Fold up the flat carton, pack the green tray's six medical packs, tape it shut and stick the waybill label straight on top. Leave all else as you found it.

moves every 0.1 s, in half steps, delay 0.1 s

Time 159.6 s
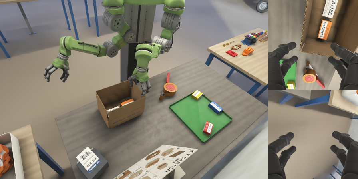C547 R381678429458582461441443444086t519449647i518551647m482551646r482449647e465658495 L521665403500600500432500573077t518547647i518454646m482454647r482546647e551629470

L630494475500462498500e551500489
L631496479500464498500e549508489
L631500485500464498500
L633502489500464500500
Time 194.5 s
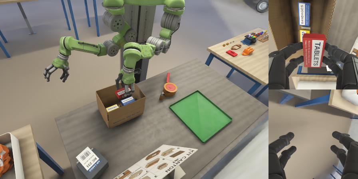C547 R381678429458582461441443444086t519449647i518551647m482551646r482449647e466656495 L492661393486599492554501416040t518528646i518473646m482472646r482528646e538626461

L441590519498508502500
L473604511
L496616504
L502618502498500502500
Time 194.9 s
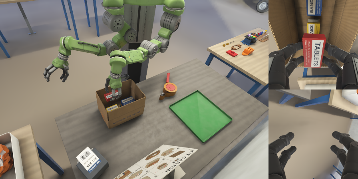C547 R381678429458582461441443444086t519449647i518551647m482551646r482449647e466656495 L478678397486599492550500413040t518528646i518473646m482472646r482528646e532635462

L504608502
L504592502
L504568500
L504546500t500494498i500509497m500508498r500491498
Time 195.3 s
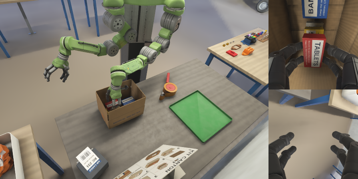C547 R381678429458582461441443444086t519449647i518551647m482551646r482449647e466656495 L477700397485599492550500413040t518528646i518473646m482472646r482528646e533647464

L504522500t500498499i500503499m500503499r500497499
L504506502t500501500i500499500m500499500r500501500
Lt500501500i500499500m500499500r500501500
Lt500502500i500498500m500498500r500502500
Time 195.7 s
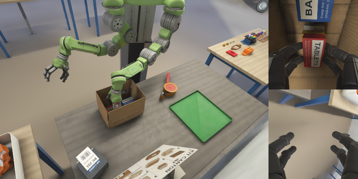C547 R381678429458582461441443444086t519449647i518551647m482551646r482449647e466656495 L478706397485599491550500413042t518529646i518472646m482471646r482529646e533649464

Lt500502500i500498500m500498500r500502500
Lt500505500i500495500m500495500r500505500
Lt500504500m500496500
hold
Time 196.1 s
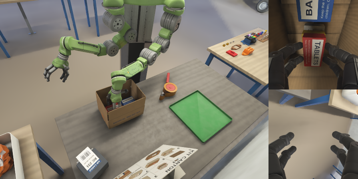C547 R381678429458582461441443444086t519449647i518551647m482551646r482449647e466656495 L478706397485598491550500413047t518532646i518469646m482468646r482531646e533649464

hold
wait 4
L504500502
hold
hold
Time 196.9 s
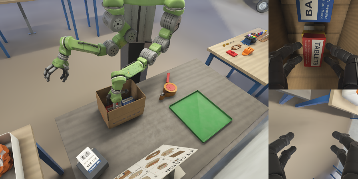C547 R381678429458582461441443444086t519449647i518551647m482551646r482449647e466656495 L478706397485598491550500413053t518535646i518466646m482466646r482534646e533650464

hold
L502460502
L502420502
L502382502
R502498498500498500500t500497500i500502500m500503500r500497500 L502368502t500498500i500502500m500502500r500498500
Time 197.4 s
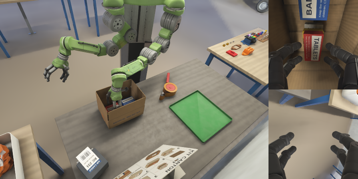C547 R381678429458582461441443444086t519449647i518551647m482551646r482449647e466656495 L478699397485598491550500413053t518535646i518466646m482466646r482534646e533647464

R503494480502490502500t500492500i500508500m500508500r500492500e487510487 L504366500502492502500t500492500i500508500m500508500r500492500
R504492454504482504500t500487500i500513500m500514500r500487500e471516472 L508380500506482502500t500489500i500512500m500512500r500488500
R504486418508468508500t500482500i500517500m500517500r500483500 L514408497510468505500t500489500i500511500m500511500r500488500
R502482388511454513500i500516500m500516500r500484500 L522428493512456509500t500489500i500511500m500511500r500488500
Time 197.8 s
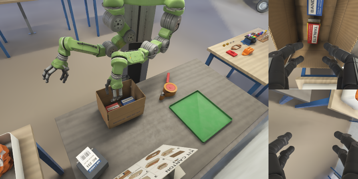C547 R382678425459582459445443439100t519442647i518558647m482558647r482442647e463658493 L479674397484598491555501416040t518528646i518472646m482472646r482528646e533633462

R495476374513448513500 L535448490513452511500t500499500i500502500m500502500r500498500e519466487
R491472369511448513500t500494500 L545456488514452509500t500495499i500507498m500507498r500493498e523480485
R497468370511450513500t500497500i500501500 L551466485514452509500t500497500i500503500m500503500r500497500
R509468374511450513500 L555476483514452509500r500496501e531488488
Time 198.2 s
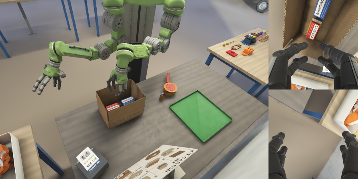C547 R381674400467583454474446420126t519427647i518574647m482574646r482426647e451653478 L485662395480598494578512438025t518521646i518480646m482480646r482519646e536625460

R534464386511450513500e473474448 L561482481515450511500t500497501i500502501m500502501e535494486
R563462401509448513500e490486461 L565488481516450509500t500498499i500504499m500504499r500496499e535498488
R592464423511450513500 L565494483516452509500t500499500i500501500m500501500r500499499e535502488
R609464442513452513500e510484470 L565494483514452509500m500501500e535502490
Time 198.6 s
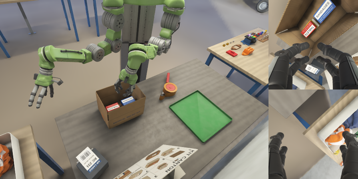C547 R387668376477584451508452413126t519426647i518574647m482574647r482426647e444646463 L496658390475597496593522471016t518516646i518484646m482484646r482515647e543624458

R624468463511452511500e519492479 L563498481514452509500r500501501e535500490
R629474481511452511500 L563502481516452509500i500500501m500500501e535504490
R633474493511454511500 L561502481516454509500e535506488
R634478501511454511500e544502494 L561504483516454509500
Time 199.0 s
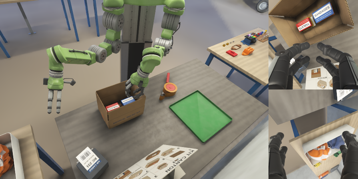C547 R411662366486587453541462417126t519426647i518574647m482574647r482426647e451644457 L509658386470595497595530506015t518516646i518484646m482485646r482515647e551625457

R634480509511454511500e544504494 L561504483516454509500
R633480513511456511500 L563506481515454511500e534508492
R635478515512456509500 L561506481513454511500e535512488
R635482519512456509500e526490499 L563508483516454509500e534508492
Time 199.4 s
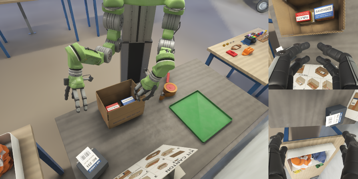C547 R438657367493590456568473432126t519426647i518574647m482574647r482426647e460644456 L521659382465594497586533540015t518516646i518485647m482484647r482515647e558626455

R635480521512458509500e546486496 L561506483516454509500e533508488
R635482523512458509500e548486493 L561506481517454511500e535510486
R635482523512460509500e528490493 L561506481515454511500e535502490
R635482525512460509500e528496491 L561506481515454511500e534496494
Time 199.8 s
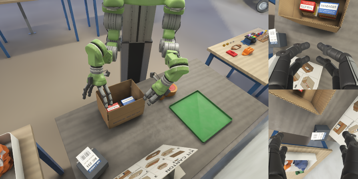C547 R466654371499593462587483454126t519426647i518574647m482574647r482426647e470642457 L533660377460591496565532569015t518516646i518485647m482484647r482515647e565628453

R635480525512462509500e530494492 L561506483517456511500e535504490
R633480525512462509500e531492488 L561506483517456511500e535506488
R633478525512464509500 L561506483517456511500
R633476523512464509500 L561504481517456511500e535504488
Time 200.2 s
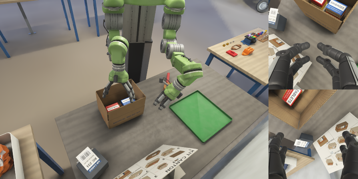C547 R493651375502595469597491479126t519426647i518574647m482574647r482426647e481639454 L545662373454589493537526589015t518516646i518485647m482484647r482515647e572628452

R633474523510466507500 L561502483517456513500
R633474521508468506500 L561500483517456513500
R631474517506472506500 L561500483519456513500e535500486
R624472513506476504500e541478486 L557498483517460511500e533502486
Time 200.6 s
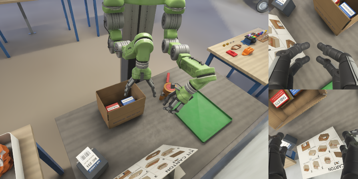C547 R520646379503597476600498503126t519426647i518574647m482574647r482426647e493629453 L557663369449586489506516599015t518516646i518485647m482484647r482515647e579628450

R580480508504484502500 L535498490510474507500
R530490504502494500500
L496498504500498500500
L494496504
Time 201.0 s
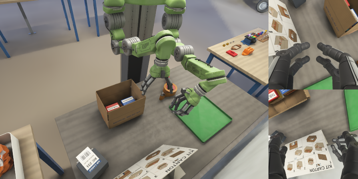C547 R538642381502598480599501515126t519426647i518574647m482574647r482426647e503622450 L566663366447584486486507599015t518516646i518485647m482484647r482515647e583628449

hold
hold
hold
L498500502
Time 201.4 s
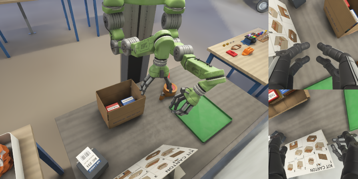C547 R537642381503598479599500514126t519426647i518574647m482574647r482426647e502622450 L565663366447584486486507599015t518516646i518485647m482484647r482515647e583628449

hold
L496498504
hold
hold
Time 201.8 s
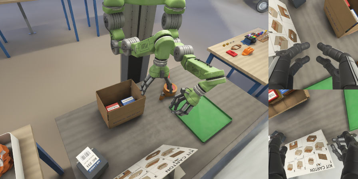C547 R538642381503598479599500514126t519426647i518574647m482574647r482426647e502622450 L565663366447584486486507599015t518516646i518485647m482484647r482515647e583628449

B499498501
B496493504
B492484509
B487475514
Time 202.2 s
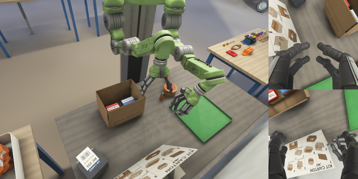C547 R538642381503598480599500515126t519426647i518574647m482574647r482426647e502622450 L565663366447584486485507599015t518516646i518485647m482484647r482515647e583628449

B483466519
B479458522
B475451526
B473446529
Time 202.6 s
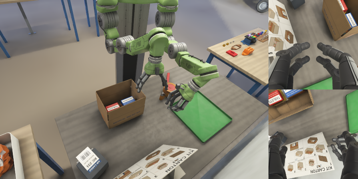C547 R531642387504598480598500520126t519426647i518574647m482574647r482426647e491622454 L559663373448584483481507598015t518516646i518485647m482484647r482515647e573628457

B471442532
B470438534
B468435536
B468434536
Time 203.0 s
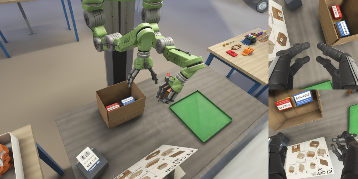C547 R518642396506598480596500528126t519426647i518574647m482574647r482426647e473622460 L548663385449584479472507596015t518516646i518485647m482484647r482515647e554628470

B468434536
B468435535
B469438534
B471442532
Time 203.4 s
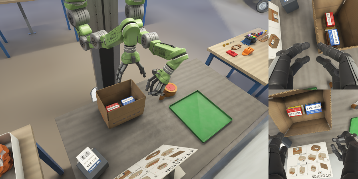C547 R502642405508598481593500538126t519426647i518574647m482574647r482426647e452622464 L533663398452584474462507592015t518516646i518485647m482484647r482515647e531628482

B474447529
B477453526
B480460522
B484468518
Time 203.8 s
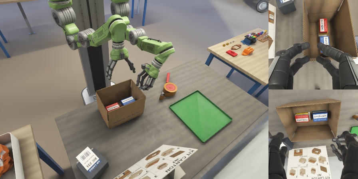C547 R489642412510598481589500546126t519426647i518574647m482574647r482426647e434622466 L520663407454584470455507589015t518516646i518485647m482484647r482515647e511628491

B488476513
B492485508
hold
hold
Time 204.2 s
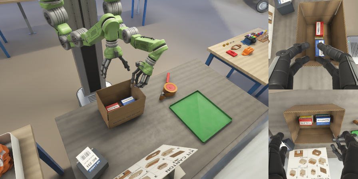C547 R482642414511598482587500549126t519426647i518574647m482574647r482426647e425622466 L513663410456584468451507587015t518516646i518485647m482484647r482515647e501628494

hold
hold
hold
hold
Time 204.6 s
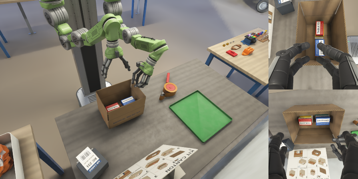C547 R483643414510598482587500549126t519426647i518574647m482574647r482426647e425622466 L514663411455584468451507587015t518516646i518485647m482484647r482515647e501628494

R492538502 L492510502
R494580502e488556505 L494526502
R496606502e481564511 L496534502e500514498
R498600500500498500500e490532507 L498532500500498500500e498520500
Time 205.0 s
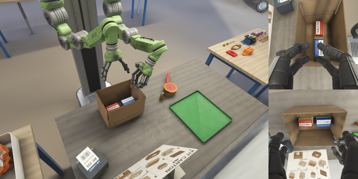C547 R482650415510598482587500549126t519426647i518574647m482574647r482426647e423628467 L513665411456584468451507587015t518516646i518485647m482484647r482515647e500630495

R498598502502498500500 L496536498
R496596502504498502500 L492544494
R494590504512500505500 L489556481
R494576504516500509500 L490564469
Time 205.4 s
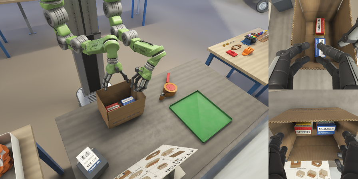C547 R482671415509598484587500550126t519426647i518574647m482574647r482426647e420637470 L513673410456584468450507586015t518516646i518485647m482484647r482515647e500634495

R491552512514500507500 L500550464
R487522517504500502500 L509522472
R482468507488500493500 L513464513500500498500
R474428493475500485500 L515422559504498496500
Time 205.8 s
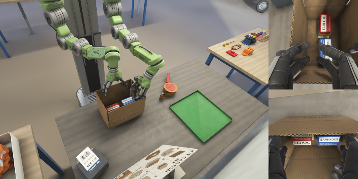C547 R481682416505600492587500550126t519426647i518574647m482574647r482426647e419641469 L513683403455584468450506587015t518516646i518485647m482485647r482515647e501636490

R439434485475500483500 L543430588
R402472489483500487500 L571476594504500498500
R400516489498500494500 L574524578
R426544492510498501500e468514506 L553548555504500500500e525528523
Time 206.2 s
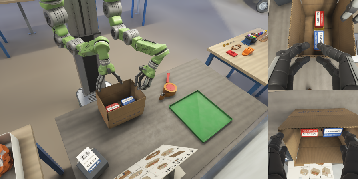C547 R469672414515596477586498550126t519426647i518574647m482574647r482426647e408645475 L521673418457585469450506586015t518516646i518485647m482485647r482515647e503633498

R472554501520498505500 L515560523504500500500
R509548513524498505500 L482554497
R537526524524498499500 L453534479500502502500
R550508531524498493500 L439520471498500504500
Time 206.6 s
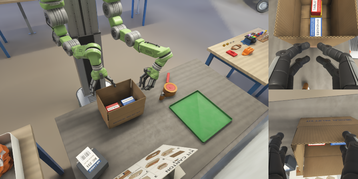C547 R462681414514598488586494551126t519426647i518574647m482574647r482426647e404647475 L527683423457585471450504586015t518516646i518485647m482485647r482515647e505639501

R554504533523498489500 L434518466498500506500
R552516533523498489500 L432530466496500506500
R549536527518498495500r500509504 L442538469
R541556520512500503500r500511505 L451542475498500504500
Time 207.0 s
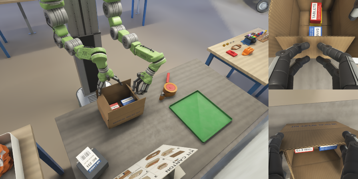C547 R473683421519598504585482550126t519426647i518574647m482574647r482418643e409643471 L515688417454584470450504586015t518516646i518485647m482485647r482515647e500643499

R529566514501500512500r500513505 L463536480498502504500
R518568507493500520500r500512505 L475532485
R508558500489500521500r500512504 L493514490500500502500r500502501
R502544496489500517500r500511504 L510488493502492500500r500503501
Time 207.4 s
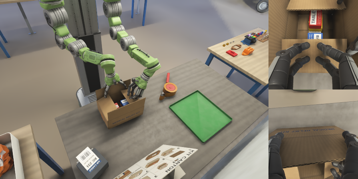C547 R479694424511599506586488549126t519425647i518574647m482574647r482423645e415645470 L508695413452582469451504587015t518516646i518485647m482485647r482513646e497646498

R498528496493498510500 L522446491512464497500r500503501
R496516500498498504500 L527410485522434493500
L522400471526412497500r500501500e482456493
R496506502500500502500r500505502 L518414457522402505500r500499500
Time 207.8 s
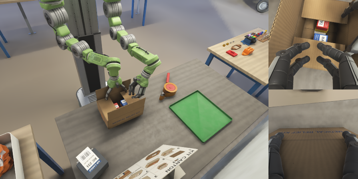C547 R480700423502600500587498550126t519426647i518574647m482575646r482429647e418647470 L512686410462586466432498573015t518516646i518485647m482485647r482516647e496641498

Rm500498501r500504502 L515436437515396517500
Rr500503501 L514452425509392522500
Rr500502501 L510462416505390524500
L510464420501398522500
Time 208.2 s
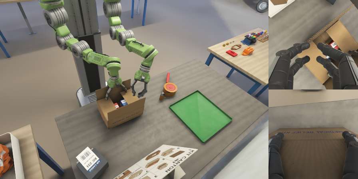C547 R480700423501600500587499550126t519426647i518574647m482575646r482429648e419647470 L516672398481588457402484510015t518516646i518485647m482485647r482516647e494633493

Rm500498501r500501501 L505476448499434514500
Rr500501500 L501490480500472506500
Rm500497501
Rr500500499
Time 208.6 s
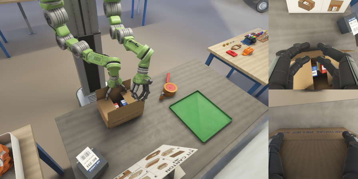C547 R480700423501600500587499550126t519426647i518574647m482575646r482429648e419647470 L518667387494588452411474463015t518516646i518485647m482485647r482515647e492626487

hold
Rr500499500
L498500502
Re502500496 L499514486e503508484
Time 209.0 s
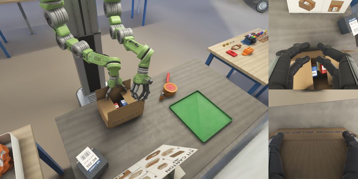C547 R480700423501600500586499550126t519426647i518574647m482574646r482427647e419647470 L518668387494587452411473462015t518516646i518485647m482485647r482515647e491626487

L498540456
Rr500499500 L497560450
L493562474
L485548513
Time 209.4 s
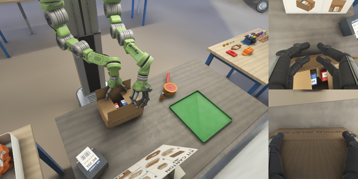C547 R480700423501600500586499550126t519426647i518574647m482574646r482427647e419646470 L518676380494588452411473463015t518516646i518485647m482485647r482515647e492626482

L473522547500500500500
L465508562504500502500
Rr500499499 L460516566510500505500
L463534558516500509500
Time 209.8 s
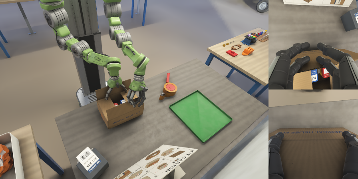C547 R480700423501600500586499550126t519426647i518574647m482574646r482427647e418646471 L512681388494588453411474462015t518516646i518485647m482484647r482515647e489635488

Rr500499499 L471554547521500513500
L480564529523500515500m500501499r500501500
L491570510521500513500
L498562498516500509500m500498501
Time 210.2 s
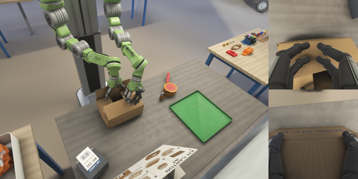C547 R480700423501600500586499550126t519426647i518574647m482574646r482425646e419646470 L508690397486593465413472459015t518516646i518485647m482487645r482515647e488636491

L500552496510500505500m500495503
R492488498498500500500r500500501 L498538498m500492504
R486458495494500498500 L498524498m500490505
R482428491488502495500m500499501r500500501 Lm500488506
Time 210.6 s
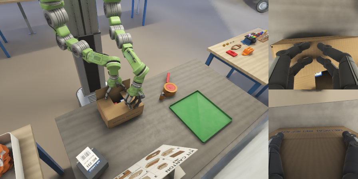C547 R479699423501600499586499551126t519426647i518574647m482573647r482425646e418646471 L508698396484594471414472457014t518516646i518485646m482492642r482516647e490635486

R485408489480502491500m500501500r500501500 Lm500486507
R495424476473500485500 Li500498500m500484507
R508458456467500480500 L498514500m500482508
R515496441467500480500 Li500499500m500481508
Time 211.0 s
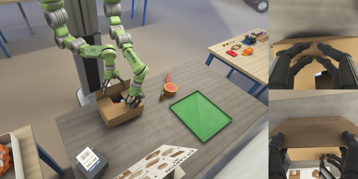C547 R477683419510598484586500550126t519426647i518574647m482573647r482426647e414644474 L508698396484594471414472457015t518516646i518485647m482491643r482516647e490635486

R522520433469502482500i500499500 Lm500480508
R521538435477502487500 Lm500479507
R519554447484502491500i500495502 Lm500477507
R514560463490502495500t499501500 Lm500476507
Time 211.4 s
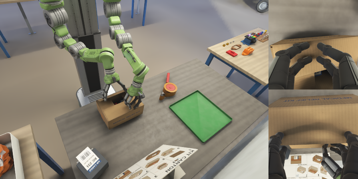C547 R482687407520592467586500551126t520425647i518577645m482573647r482426647e412652474 L508697396484594470414472457015t518516646i518484647m482491644r482516647e490635486

R507560478t498501500i500494502 Lm500475507
R503548490 Lm500473507
Ri500494502 Lm500472507
L500518504502500500500m500471507
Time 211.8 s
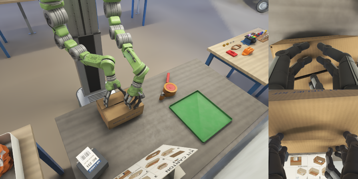C547 R483696403521591463587500550126t518425646i518575646m482573647r482426647e413657474 L508697395484594470414471457015t518516646i518484647m482490645r482516647e490635486

R498508500 Lm500470507
Rt500502500i500495502 Lm500469507
R498492502 L502504502m500468507
R496464504 L504478500m500467507
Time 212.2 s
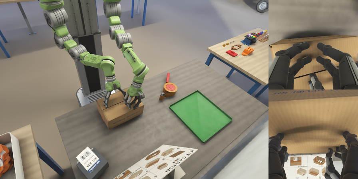C547 R483696403521591463587500550126t518426646i518574646m482573647r482426647e412657474 L508697395483594471415471457015t518516646i518484647m482489645r482516647e490634485

R493436510 L506446496500500500500m500468506
R493416514 L508418492
R493414514t501499500 L514400497t500506500i500495500m500483499r500506500
R493424510 L524390509498504498500t500511500i500489500m500495497r500511500
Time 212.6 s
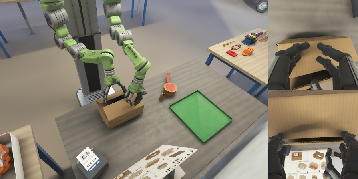C547 R482683404522590463587500550126t518427646i518571648m482573647r482426647e412653474 L509686394483594471415472456016t518516646i518484647m482459652r482516647e491629485

R496450508500500500500i500502499 L542398532496506496500t500516500i500484500m500506496r500516500
R498474504i500503499 L561418559496508496500i500487500m500511496
Ri500504499 L574446586496512496500m500509497
L579468602496514494500m500505499
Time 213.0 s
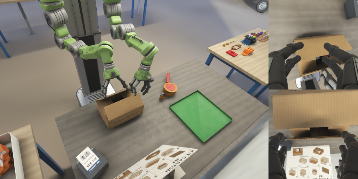C547 R482674405522590463587500550126t519426646i518572647m482573647r482426647e413648473 L519667402485594469412473461046t518532646i518469647m482463647r482531647e494619488

L578486610496514494500
L576498614494514494500
R498500502 L576506614494516492500m500501500
L576514614494516492500
